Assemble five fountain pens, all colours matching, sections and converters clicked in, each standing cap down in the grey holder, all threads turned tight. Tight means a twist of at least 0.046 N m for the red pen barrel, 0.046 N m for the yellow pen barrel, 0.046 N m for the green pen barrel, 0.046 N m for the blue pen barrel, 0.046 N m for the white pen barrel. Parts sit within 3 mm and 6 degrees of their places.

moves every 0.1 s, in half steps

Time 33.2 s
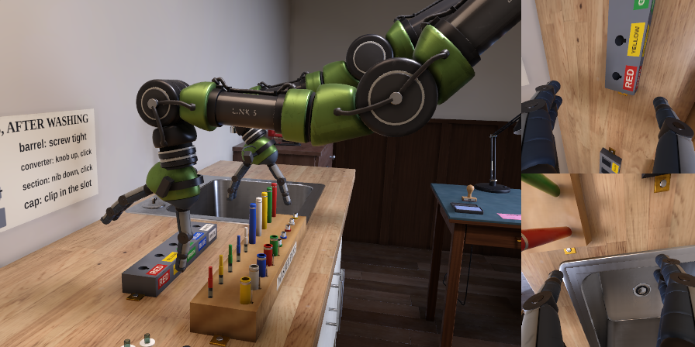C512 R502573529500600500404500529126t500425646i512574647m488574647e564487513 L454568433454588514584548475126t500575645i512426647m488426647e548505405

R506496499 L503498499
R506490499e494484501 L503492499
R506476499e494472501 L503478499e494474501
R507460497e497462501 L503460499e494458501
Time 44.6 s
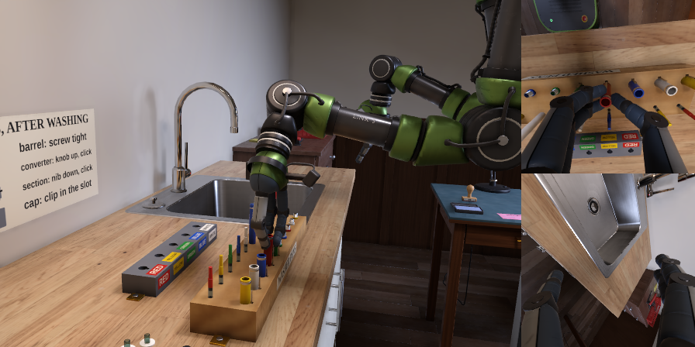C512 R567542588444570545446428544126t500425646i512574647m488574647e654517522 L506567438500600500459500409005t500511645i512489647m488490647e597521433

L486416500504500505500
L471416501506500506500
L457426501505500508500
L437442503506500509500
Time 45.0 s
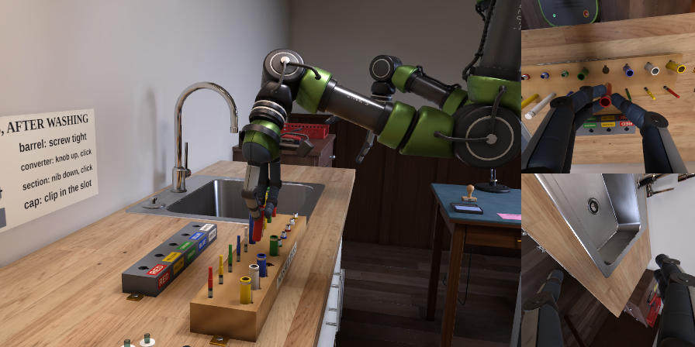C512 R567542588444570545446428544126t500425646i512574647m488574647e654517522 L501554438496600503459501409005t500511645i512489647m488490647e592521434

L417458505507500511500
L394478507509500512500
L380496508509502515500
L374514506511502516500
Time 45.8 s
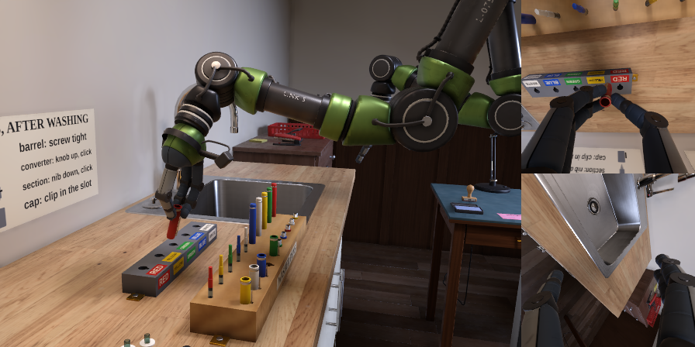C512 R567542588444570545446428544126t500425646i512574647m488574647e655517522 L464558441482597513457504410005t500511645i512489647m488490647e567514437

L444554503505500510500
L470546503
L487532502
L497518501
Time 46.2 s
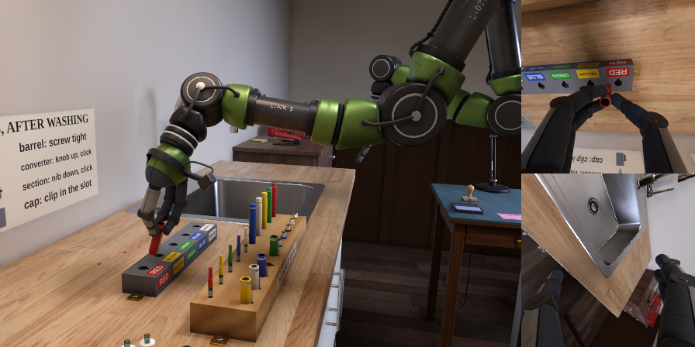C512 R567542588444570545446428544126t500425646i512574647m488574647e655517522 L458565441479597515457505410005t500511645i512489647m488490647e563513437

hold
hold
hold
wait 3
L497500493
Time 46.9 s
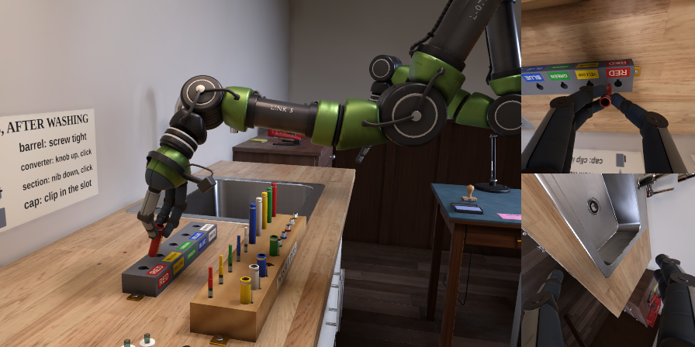C512 R567542588444570545446428544126t500425646i512574647m488574647e655517522 L458566441478596515457505410005t500511645i512489647m488490647e563513437

L491500488
L484504481501502498500
L481508477502502497500
L484512481
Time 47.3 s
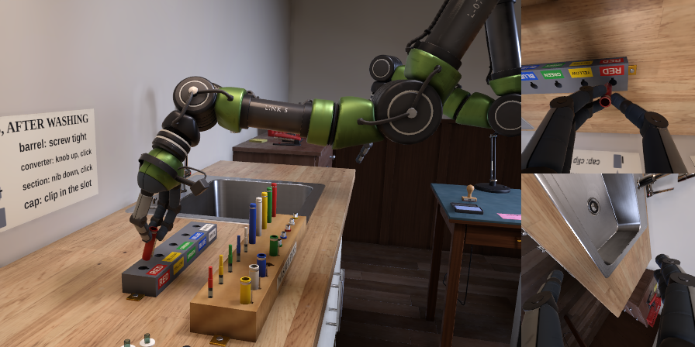C512 R567542588444570545446428544126t500425646i512574647m488574647e655517522 L455567438480597516457506410005t500511645i512489647m488490647e561512436

L491516485
L497512493
L502510497
hold
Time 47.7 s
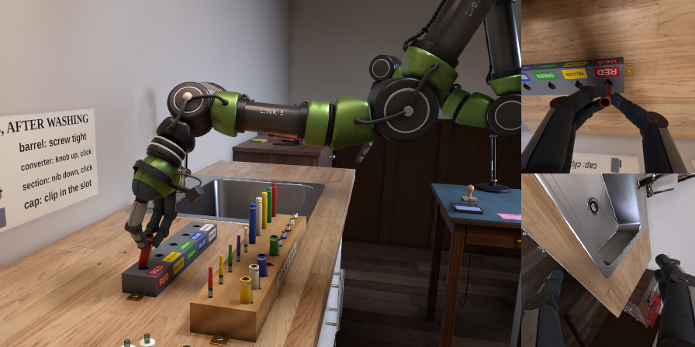C512 R567542588444570545446428544126t500425646i512574647m488574647e655517522 L454569437480597516457506410005t500511645i512489647m488490647e559511436

L506506499
L507504497
L506504499499500497500
L497502501494500487500
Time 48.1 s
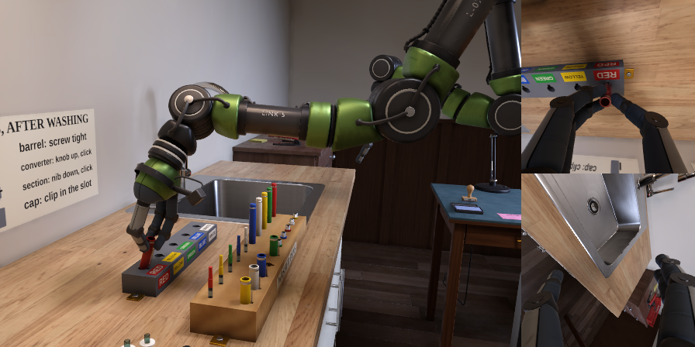C512 R567542588444570545446428544126t500425646i512574647m488574647e655517522 L455570436481597516457506410005t500511645i512489647m488490647e559511436

L487502506488500474500
L479502511484500464500
L475504513482498461500
L482506510484498469500
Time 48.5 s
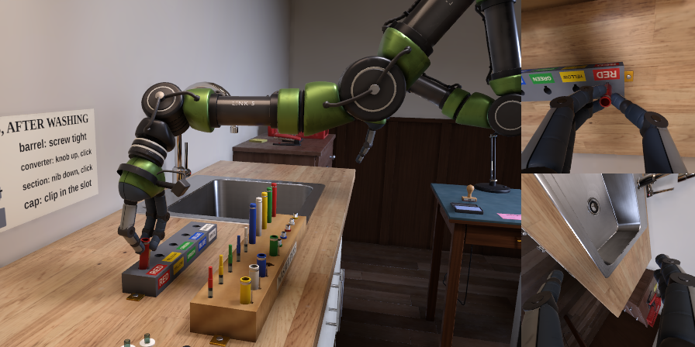C512 R567542588444570545446428544126t500425646i512574647m488574647e655517522 L452571438499600508458507409005t500511645i512489647m488490647e547503438

L489508507489500479500
L498506503495500490500
hold
hold
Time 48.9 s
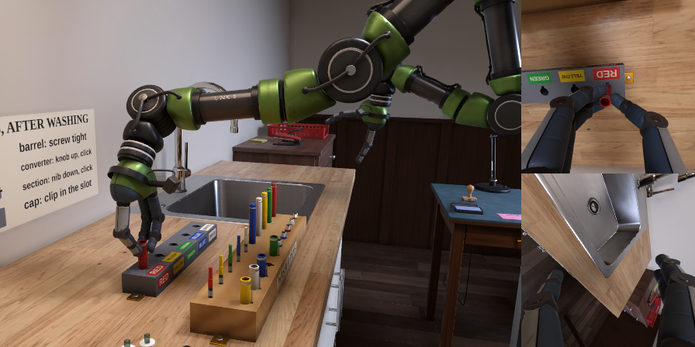C512 R567542588444570545446428544126t500425646i512574647m488574647e655517522 L451572438506600504459507409005t500511645i512489647m488490647e538496441

hold
hold
hold
L503504499
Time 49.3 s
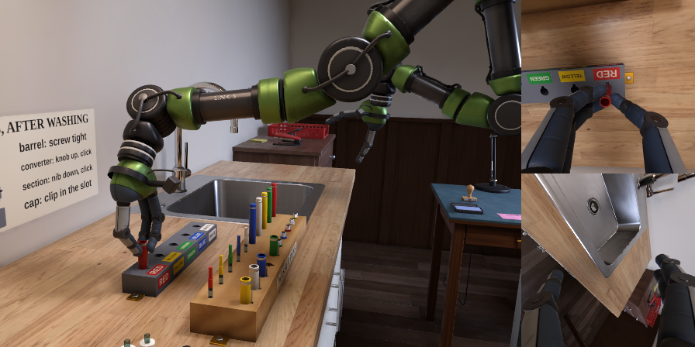C512 R567542588444570545446428544126t500425646i512574647m488574647e655517522 L450572438506600504459507409005t500511645i512489647m488490647e538496441

L503510499
L506516499
L503518499
L503518499
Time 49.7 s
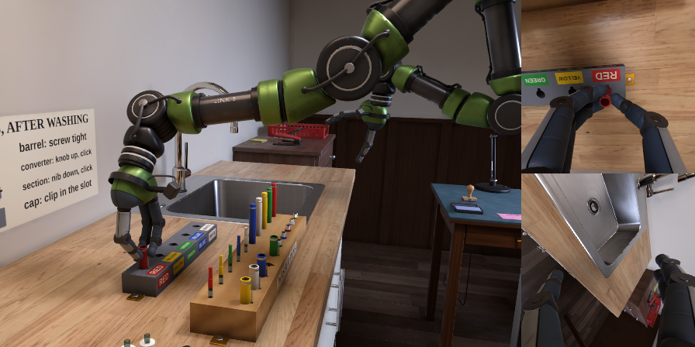C512 R567542588444570545446428544126t500425646i512574647m488574647e655517522 L451575438506600504459507409005t500511645i512489647m488490647e537495441

L503514499
L503510499
hold
hold
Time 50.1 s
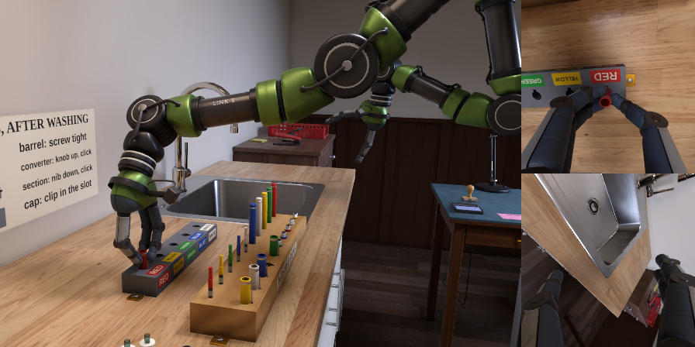C512 R567542588444570545446428544126t500425646i512574647m488574647e655517522 L451577438506600504459507409004t500511645i512489647m488490647e536494441

hold
L503498499t500495498i500505498m500505498
Lt500498499i500502499m500502499
L503496499t500501500i500499500m500499500
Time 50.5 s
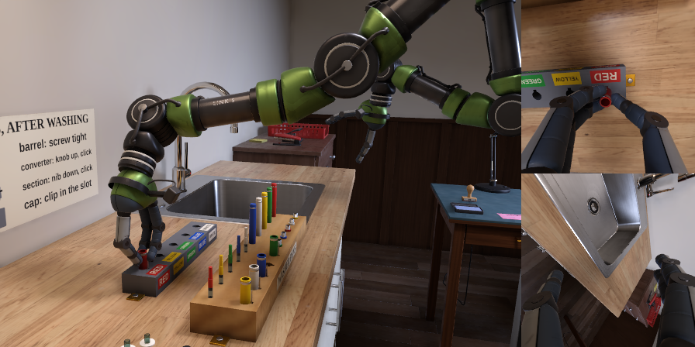C512 R567542588444570545446428544126t500425646i512574647m488574647e655517522 L451577438506600504459507409006t500512645i512489647m488489647e536494441

Lt500502500i500498500m500498500
L504490500t500503500i500497500m500496500
L504482500t500504500i500496500m500495500
L506466499t500506500i500493500m500493500
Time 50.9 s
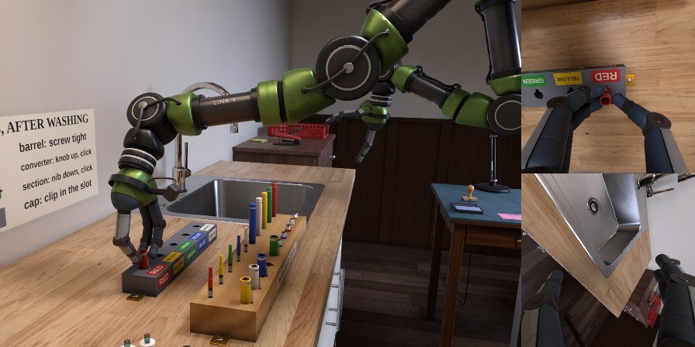C512 R567542588444570545446428544126t500425646i512574647m488574647e655517522 L451575438506600504459507409013t500515646i512486647m488485647e537495441

L510452495i500495500m500495500
L525444483t500503500i500497500
L543442468499498502500m500499500
L570448447498496503500
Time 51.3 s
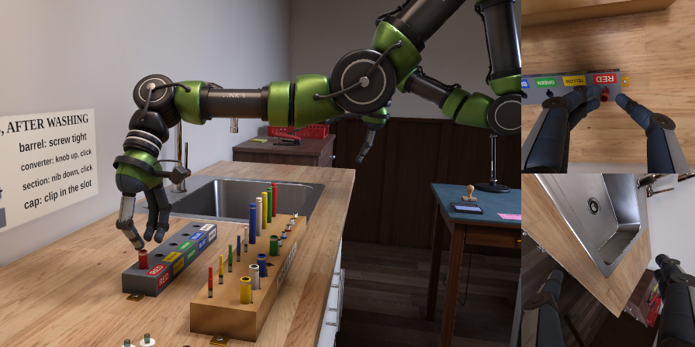C512 R567542588444570545446428544126t500425646i512574647m488574647e655517522 L455567435505600504459506409021t500519646i512482647m488481647e543500439

L592456432
L607468418496496502500
L615478414496494502500
L619488411495494504500
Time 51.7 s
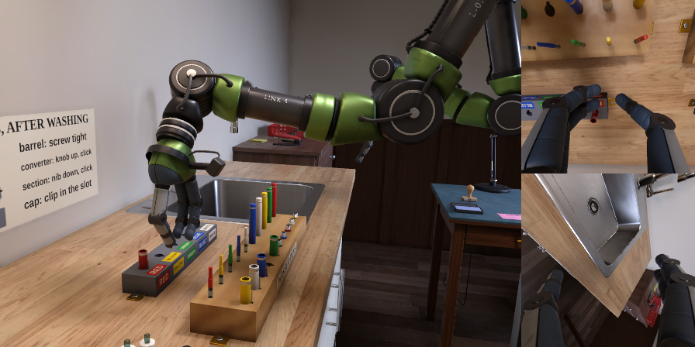C512 R567542588444570545446428544126t500425646i512574647m488574647e655517522 L471562422503600503462504408021t500519646i512482647m488481647e560511434

L619496411497494505500
L615506414497496505500
L610516418498496503500
L592526432497496501500
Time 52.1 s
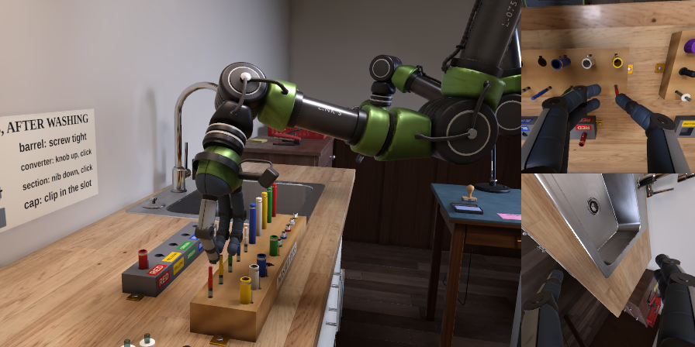C512 R567542588444570545446428544126t500425646i512574647m488574647e654517522 L490563408500600501464501407021t500519646i512482647m488481647e579518431

L570534447
L543540468497498501500
L522544483
L510538495
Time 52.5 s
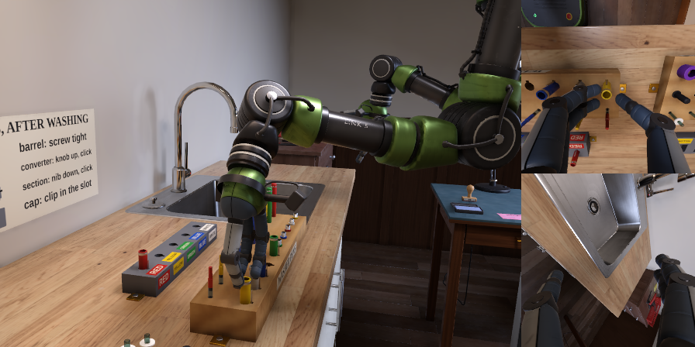C512 R567542588444570545446428544126t500425646i512574647m488574647e654517522 L497569403500600500465500406021t500519646i512482647m488481647e588520430

L504528498
hold
L503506499
hold
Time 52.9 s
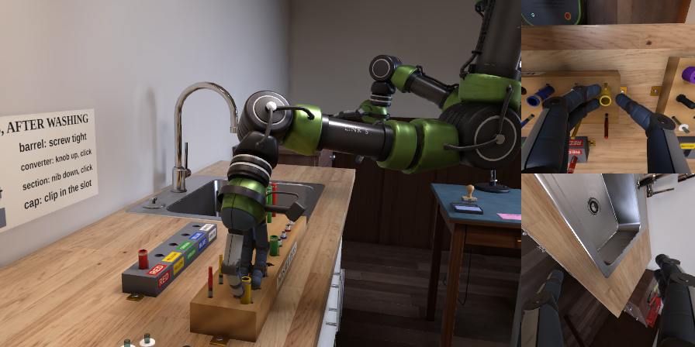C512 R567542588444570545446428544126t500425646i512574647m488574647e654517522 L497572403500600500465500406021t500519646i512482647m488481647e588520430

hold
hold
L503500502t500495500i500506500m500506500
hold
Lt500495500
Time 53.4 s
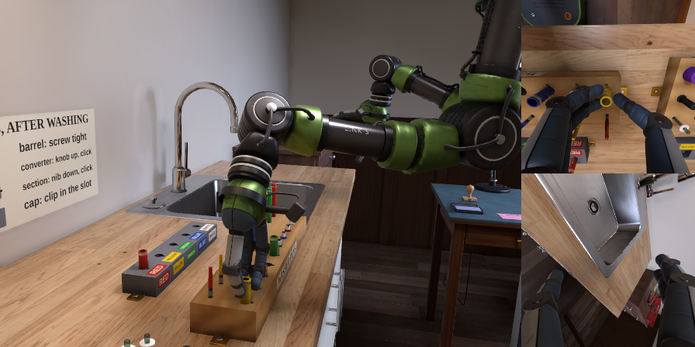C512 R567542588444570545446428544126t500425646i512574647m488574647e654517522 L497572403500600500465500406012t500515646i512486647m488486647e589520430

Lt500495500i500506500m500506500
Lt500495500i500506500m500506500
Lt500495500i500506500m500506500
Lt500499499i500502499m500502499
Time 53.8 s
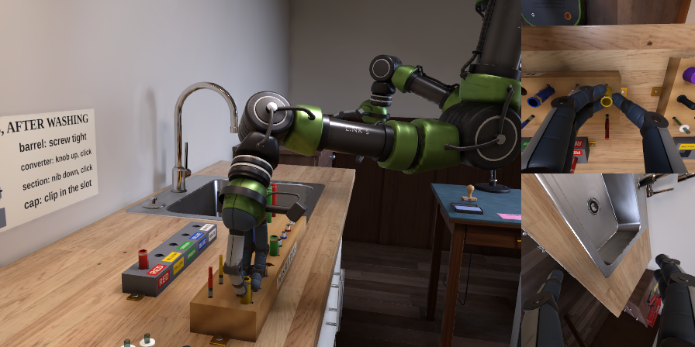C512 R567542588444570545446428544126t500425646i512574647m488574647e654517522 L497572403500600500465500406006t500513647i512489648m488490648e589520430

L503498499t500495498i500504498m500503498
L503492499t500492496i500507496m500505497
L503482499
L503464499
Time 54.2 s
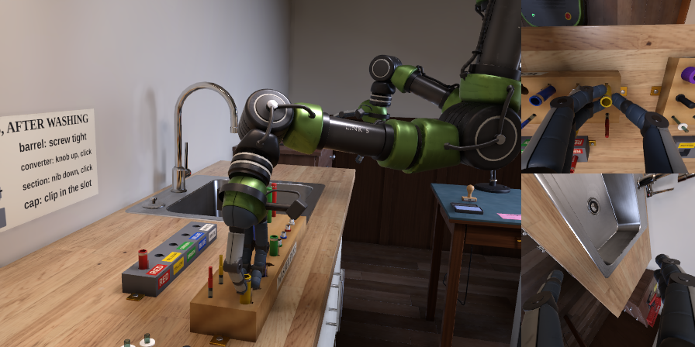C512 R567542588444570545446428544126t500425646i512574647m488574647e654517522 L497571403500600500465500406005t500512645i512489647m488491646e589520430

L502446501i500506498
L499428506502500501500
L492418516502500504500
L483420532504500505500
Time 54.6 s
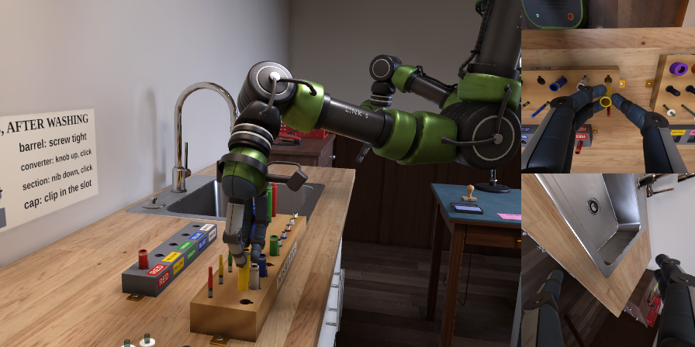C512 R567542588444570545446428544126t500425646i512574647m488574647e654517522 L496560404499600501465500406005t500512645i512489647m488491646e588520430

L472428546503500507500
L458444568505500508500
L446458587506500509500
L435474601509502512500
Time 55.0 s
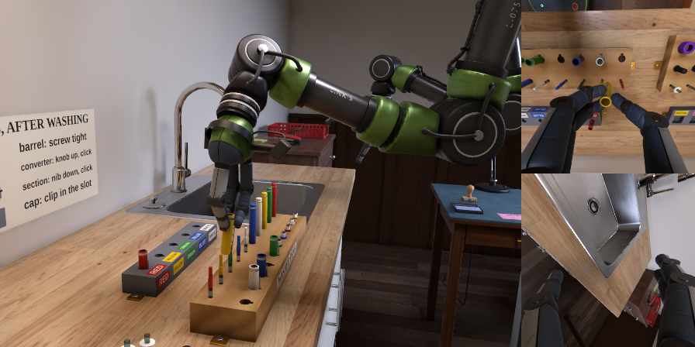C512 R567542588444570545446428544126t500425646i512574647m488574647e654517522 L489551415494600503465501406005t500512645i512489647m488491646e582519431

L430488609509502512500
L429502614510502514500
L429512614510500514500
L430522612510500514500
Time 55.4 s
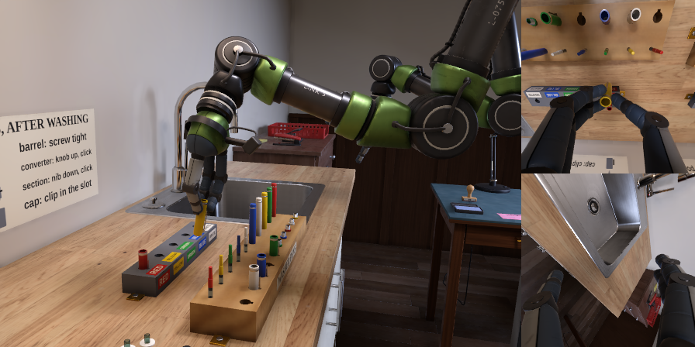C512 R567542588444570545446428544126t500425646i512574647m488574647e654517522 L477552434487599508464503407005t500512645i512489647m488491646e574517435

L430530609509500515500
L432540606509502512500
L439548599507502511500
L451552578506502509500
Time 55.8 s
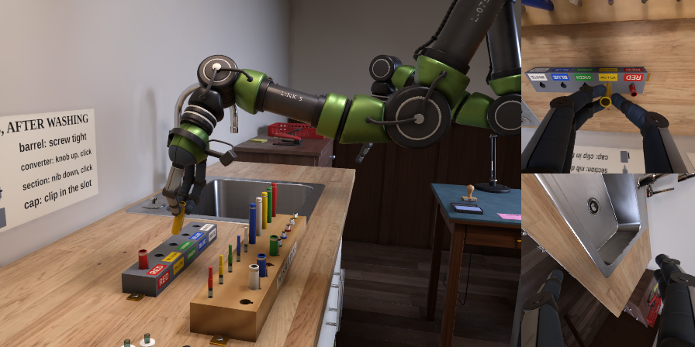C512 R567542588444570545446428544126t500425646i512574647m488574647e655517522 L465558451481597513463505407005t500512645i512489647m488491646e566514440

L468550555505500508500
L483540532
L493530515
hold
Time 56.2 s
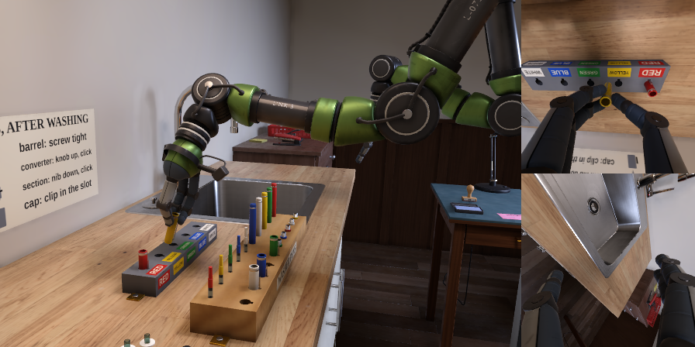C512 R567542588444570545446428544126t500425646i512574647m488574647e655517522 L461565457479597514463505407005t500512645i512489647m488491646e563512442

L500506500i500508497
hold
hold
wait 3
L500500493
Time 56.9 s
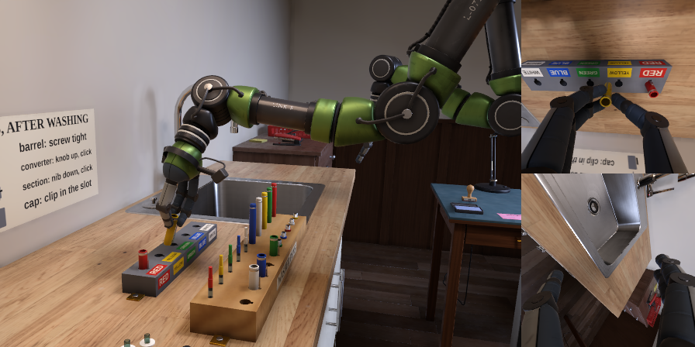C512 R567542588444570545446428544126t500425646i512574647m488574647e655517522 L461566457478597514463505407005t500512645i512489647m488491646e563512442

L494500487
L488504478501500503500
L483508475
L486512477
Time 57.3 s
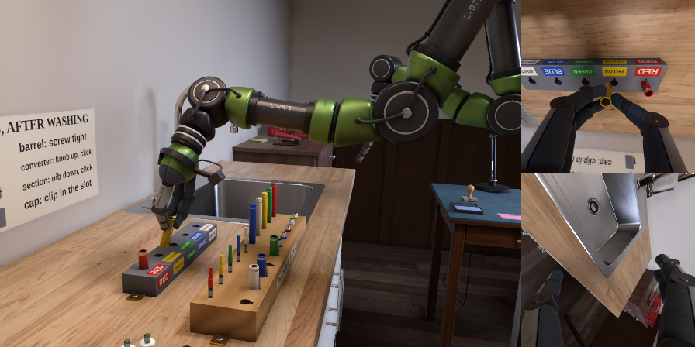C512 R567542588444570545446428544126t500425646i512574647m488574647e655517522 L459566454478596514463505407005t500512645i512489647m488491646e562512442

L491514485
L498512492
L502510497
L504506498
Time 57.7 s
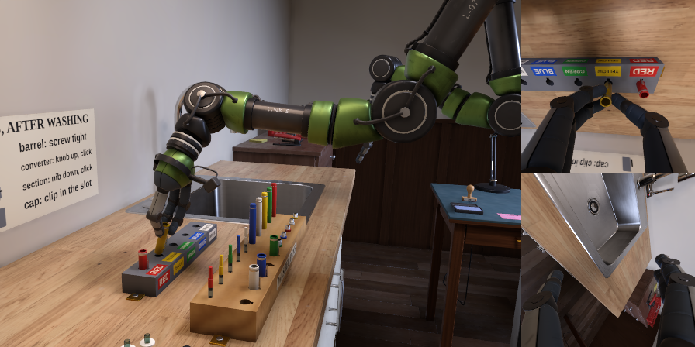C512 R567542588444570545446428544126t500425646i512574647m488574647e655517522 L458569452477596514463505407005t500512645i512489647m488491646e561512441

L506506499
L507504497
L506504499498500499500
L497502501496500488500
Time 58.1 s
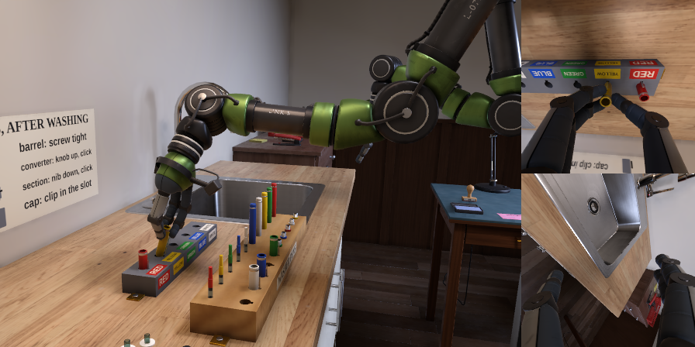C512 R567542588444570545446428544126t500425646i512574647m488574647e655517522 L459570452477596514463505407005t500512645i512489647m488491646e562512441

L487502506491500476500
L479502508487498464500
L476504511485498460500
L480506509488498467500
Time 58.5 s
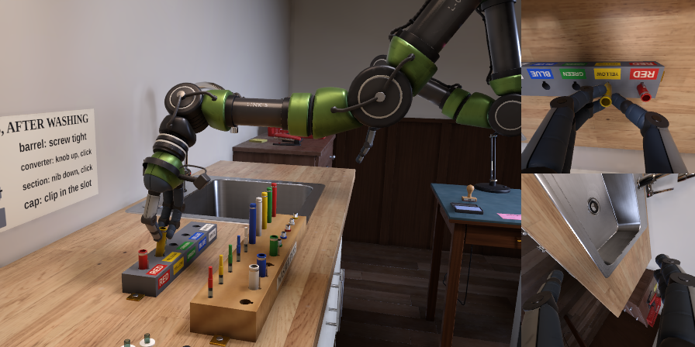C512 R567542588444570545446428544126t500425646i512574647m488574647e655517522 L456571453493599508465506407005t500512645i512489647m488491646e549504444

L488508504490500478500
L497506501
hold
hold
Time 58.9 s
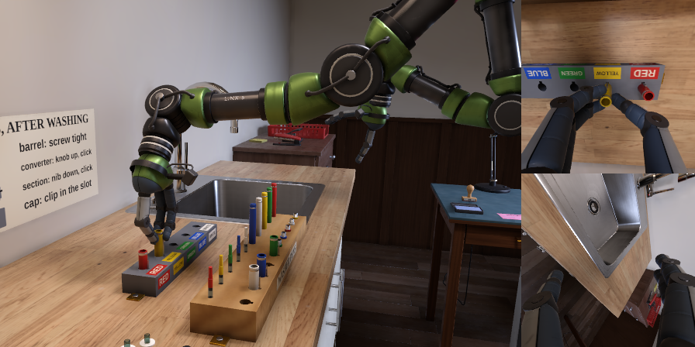C512 R567542588444570545446428544126t500425646i512574647m488574647e655517522 L454572453504600504465505406005t500512645i512489647m488491646e541498447

L503498499500500500500
hold
L500498500
hold
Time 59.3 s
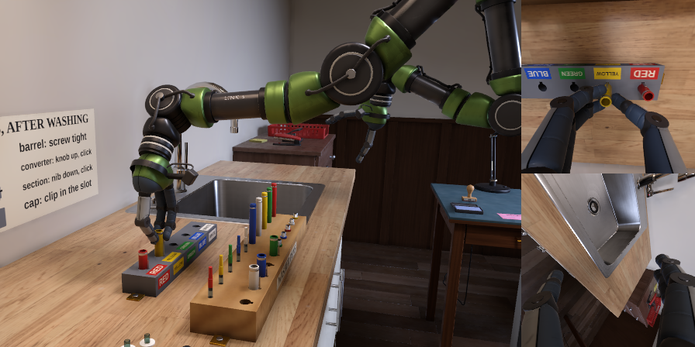C512 R567542588444570545446428544126t500425646i512574647m488574647e655517522 L454572453504600504465505406005t500512645i512489647m488491646e541497447

L503502499
L506508499
L506514499
L503518499
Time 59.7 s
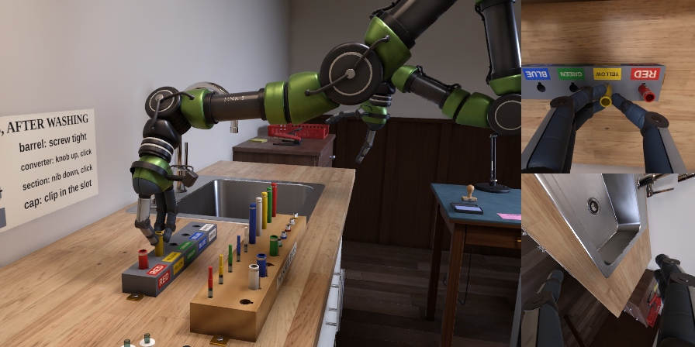C512 R567542588444570545446428544126t500425646i512574647m488574647e655517522 L455574453504600504465505406005t500512645i512489647m488491646e541497447

L502518501
L502516501
L503512499
hold
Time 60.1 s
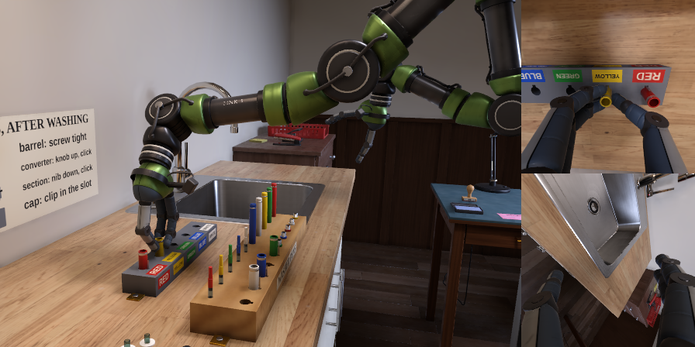C512 R567542588444570545446428544126t500425646i512574647m488574647e655517522 L455577453504600504465505406005t500512645i512489647m488491646e540496447

hold
hold
hold
hold
Lt500497499i500504498m500502499
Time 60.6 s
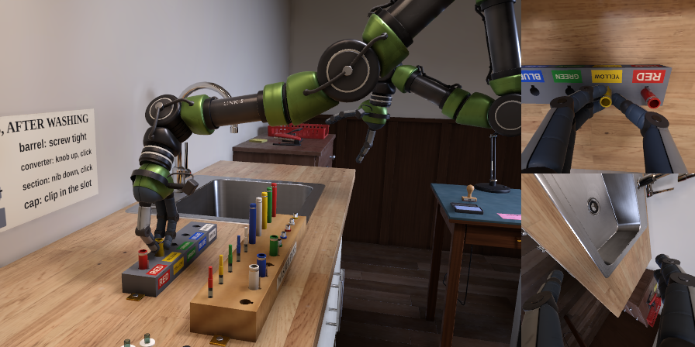C512 R567542588444570545446428544126t500425646i512574647m488574647e655517522 L455577453504600504465505406005t500512645i512489647m488491646e540496447

L503496499t500501500i500501500m500501500
Lt500502500i500498500m500498500
L503494499t500503500i500497500m500497500
L503490499t500503500i500496500m500496500
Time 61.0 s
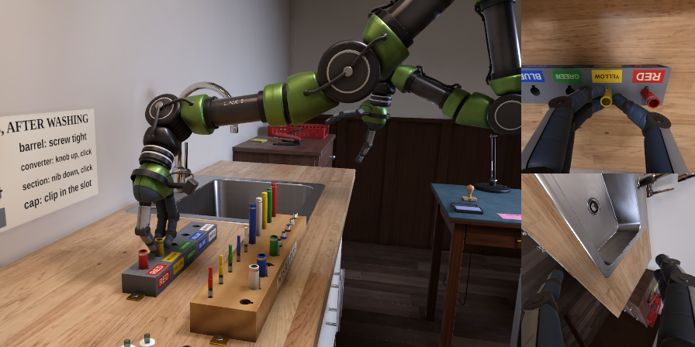C512 R567542588444570545446428544126t500425646i512574647m488574647e655517522 L455576453504600504465505406010t500514645i512487647m488489646e540496447

L503484499t500506500i500493500m500493500
L506472499t500504500i500495500
L512460500
L530450497
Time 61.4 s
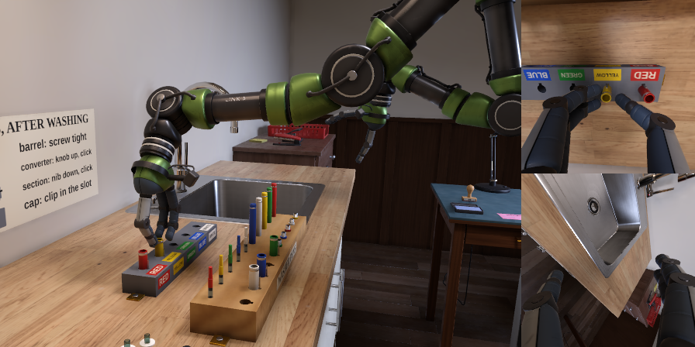C512 R567542588444570545446428544126t500425646i512574647m488574647e655517522 L455572453504600504465505406020t500519645i512482647m488483647e542498447

L556448497499502502500
L590450492497504501500
L616454492497504501500
L633460491496506502500
